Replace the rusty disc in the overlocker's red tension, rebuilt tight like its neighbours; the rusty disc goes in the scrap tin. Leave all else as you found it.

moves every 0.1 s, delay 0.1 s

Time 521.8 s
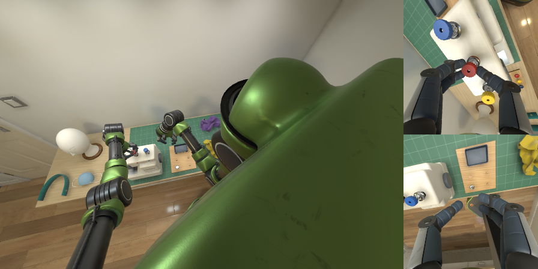C558 R447683350500600500599500512028t500477646i512522647m488522647e517655289 L388697339503597524484524404017t500517644i512483646m488483646e423618265

L503498499500430499500
L503498500500430499500
L502498501500430499500
L502498501500431499500
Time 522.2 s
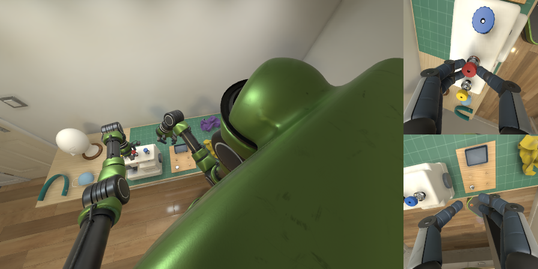C558 R447683350500600500599500512028t500477646i512522647m488522647e517655289 L389697339487597520551524418017t500517644i512483646m488483646e422617265

L501498502501431499500
L501498502501431500500
L500498502501430500500
L500498502501430500500
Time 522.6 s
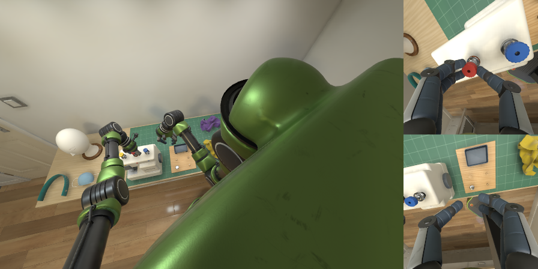C558 R447683350500600500599500512028t500477646i512522647m488522647e517655289 L389697339475597501596525491017t500517644i512483646m488484646e422619263

L499498502501430499500
L498498501502430500500
L498498501502430500500
L498498500501430501500
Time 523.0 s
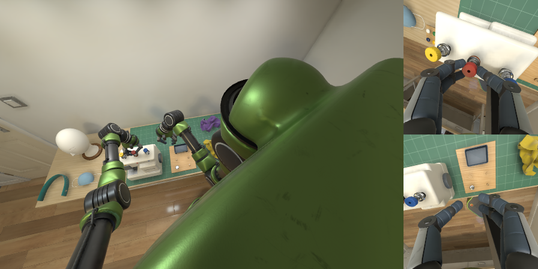C558 R447683350500600500599500512028t500477646i512522647m488522647e517655288 L389697339481597484578525557017t500517644i512483646m488484646e423623260

L497498500501431500500
L497498500501435500500
L498498499501453501500
L499498499501475501500
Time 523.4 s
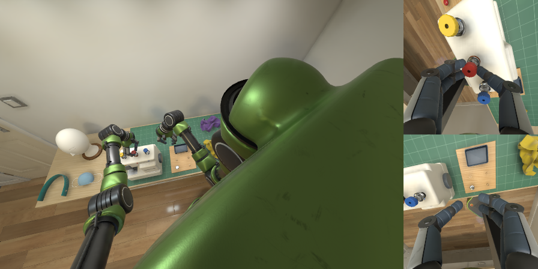C558 R447683350500600500599500512028t500477646i512522647m488522647e517655288 L389697340499597475509525596017t500517644i512483646m488484646e424625258

hold
hold
hold
hold
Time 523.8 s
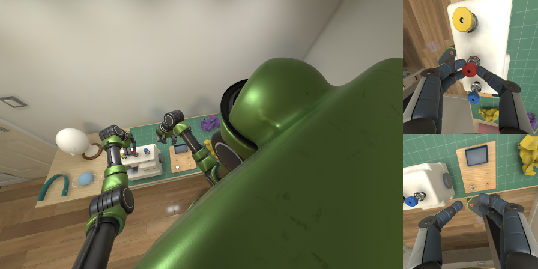C558 R447683350500600500599500512028t500477646i512522647m488522647e517655289 L388697340500597476501524597017t500517644i512483646m488484646e425625258

Lt500489496i500508497m500508497
L500498498500501501500t500501500i500501500m500501500
L500498498500502501500t500502500i500499500m500499500
L501498498500506501500t500502500i500497500m500497500
L501499498500524500500t500503500i500496500m500496500
L502499498500545500500t500503500i500496500m500496500
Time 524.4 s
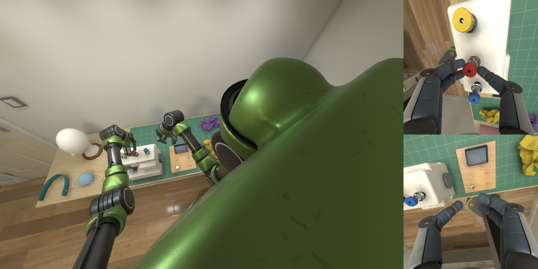C558 R447683350500600500599500512028t500477646i512522647m488522647e517655289 L388696340498597476505524597023t500521645i512481646m488481646e425625259

L503499497500561500500
L503499497500567500500
L503499497500569500500t500501500i500498500m500498500
L502499497500569500500t500502500m500498500
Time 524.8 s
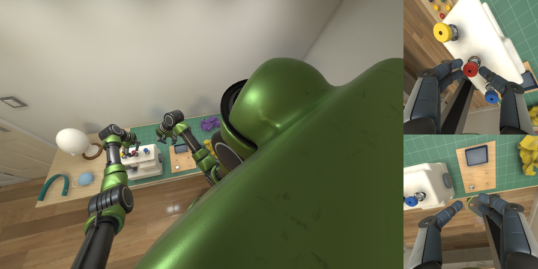C558 R447683350500600500599500512028t500477646i512522647m488522647e517655289 L389696340481597483573526564029t500523645i512477646m488478646e424623260

L501499496500569499500
L501499496500569499500i500499500
L500499496500569499500m500499500
L500499495500569499500
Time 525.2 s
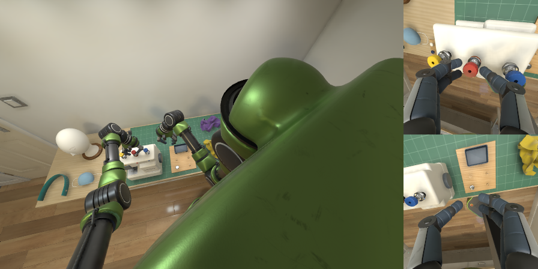C558 R447683350500600500599500512028t500477646i512522647m488522647e517655289 L389696339475597503596525490032t500525645i512476646m488476646e422620263

L500499495500569500500t500500501
L500498496500569500500
L499499496499569500500
L499499497499569500500
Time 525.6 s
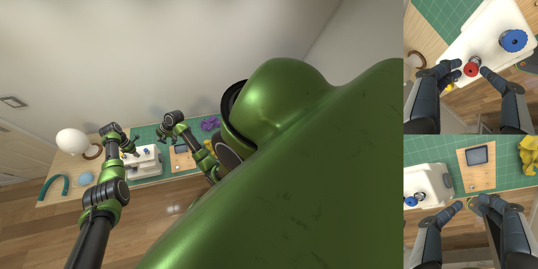C558 R447683350500600500599500512028t500477646i512522647m488522647e517655289 L389697339483597519566525429033t500525646i512476646m488476646e422618265

L499499497499569500500
L499498498499569500500
L498498498500569500500
L498499499500569501500
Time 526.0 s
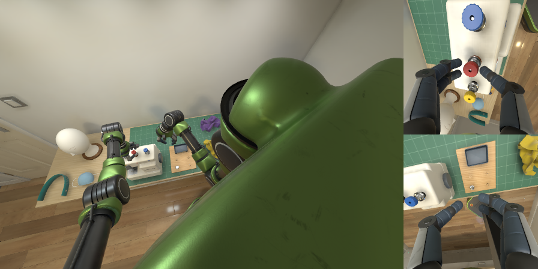C558 R447683350500600500599500512028t500477646i512522647m488522647e517655289 L388696339504597524483525405033t500525646i512476646m488476646e423617265

L498499499500569501500
L499499499500569501500
L499499500499569501500
L500500500499570501500
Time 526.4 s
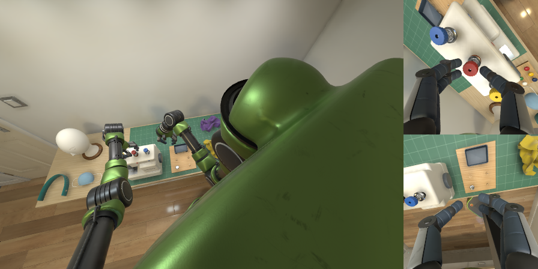C558 R447683350500600500599500512028t500477646i512522647m488522647e517655289 L388696339519597516425525439033t500525646i512476646m488476646e425621263

L500499501500570501500
L500499500500569501500
L501499500501569501500
L501499500501565501500
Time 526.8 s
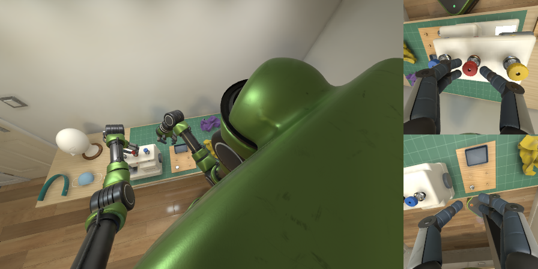C558 R447683350500600500599500512028t500477646i512522647m488522647e517655289 L388697339524597496404524514033t500525646i512476646m488476646e426624260

L500499500501546501500
hold
L500499498500508500500
hold
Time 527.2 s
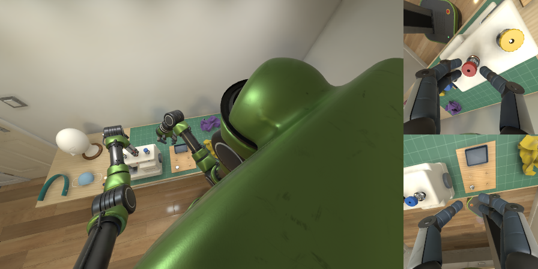C558 R447683350500600500599500512028t500477646i512522647m488522647e517655289 L388697340518597485423524559033t500525646i512476646m488476646e426625259

hold
hold
Lt500494500i500505500m500504500
L500499498501499499500
Lm500504500
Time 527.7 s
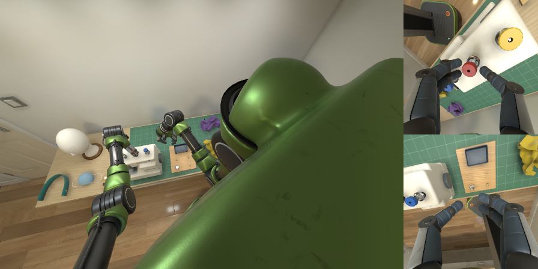C558 R447683350500600500599500512028t500477646i512522647m488522647e517655289 L388696340519597485423524559026t500521646i512479646m488478646e426625259

L500499498500498500500t500495500i500505500m500504500
Lt500499500i500505500m500504500
L501499498500495500500i500499500m500504500
L500499497500477500500t500495498i500503499m500502499
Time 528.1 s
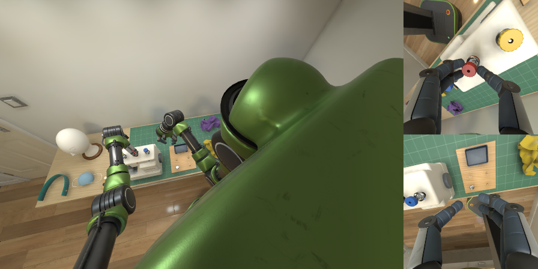C558 R447683350500600500599500512028t500477646i512522647m488522647e517655289 L388696340519597486422524558022t500520646i512481647m488481647e426625259

L500499497500455499500t500485494i500510496m500508497
L499499496500439500500t500478490i500516494m500513495
L500499495500433500500t500481492i500513495m500511496
L501498495500431500500t500480492i500515495m500513496
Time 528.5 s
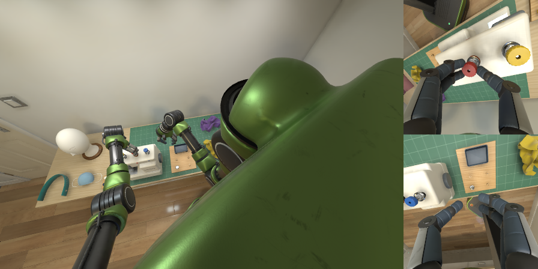C558 R447683350500600500599500512028t500477646i512522647m488522647e518655289 L388697339525597497404525512018t500517645i512482646m488483646e426624260

L502498495499431500500t500479491i500517494m500515495
L502498496499431500500t500478490i500518493m500516494
L503498497499431500500
L503498497499430499500
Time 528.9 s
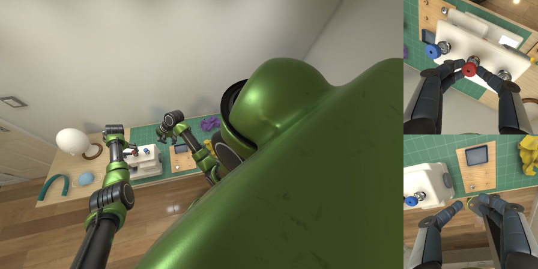C558 R447683350500600500599500512028t500477646i512522647m488522647e518655289 L388697339518597516425524438017t500517645i512482646m488483646e425621263

L503498498500430499500m500515494
L504498498500431499500
L504498499500431499500
L503498500500431499500
